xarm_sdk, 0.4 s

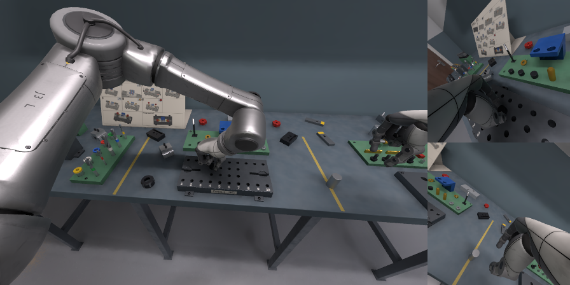R 460 -381 185, 0 0 -100, 100 0 0, 20, tips 14 25 134, 17 75 135, 7 47 80, -11 43 71. L 509 43 47, 2 1 -100, -49 -87 -2, 4, tips 16 -38 135, 17 -69 135, 7 -48 69, -11 -46 62. Base. Head 5 40. Camera 139 5 464, 76 7 -65, 9 -100 0
right.set_servo_cartesian([460.1, -380.9, 185.0, 180.0, 0.2, 89.9])
right.set_gripper_position(161)
right.move_thumb(14.4, 25.4, 134.1)
right.move_index(16.7, 75.2, 135.3)
right.move_middle(6.9, 47.3, 80.2)
right.move_ring(-10.6, 43.3, 71.5)
left.set_servo_cartesian([509.2, 43.4, 47.3, -178.9, -0.9, -29.4])
left.set_gripper_position(33)
left.move_thumb(16.4, -38.1, 135.3)
left.move_index(17.0, -68.6, 135.2)
left.move_middle(7.3, -48.1, 69.4)
left.move_ring(-10.7, -45.6, 61.5)
base.move(0.0, 0.0, 0.0)
head.move(5.0, 40.1)

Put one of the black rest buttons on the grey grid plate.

right.set_servo_cartesian([460.2, -380.8, 185.0, 180.0, 0.2, 89.9])
right.move_thumb(14.4, 26.2, 133.7)
right.move_index(16.6, 75.5, 135.4)
right.move_middle(6.3, 47.1, 80.3)
right.move_ring(-10.8, 43.2, 71.4)
left.set_servo_cartesian([509.3, 43.3, 47.4, -178.9, -0.9, -29.4])
left.set_gripper_position(41)
left.move_thumb(16.4, -36.9, 135.2)
left.move_index(17.0, -69.6, 135.2)
left.move_middle(7.2, -48.1, 69.0)
left.move_ring(-10.8, -45.6, 61.2)
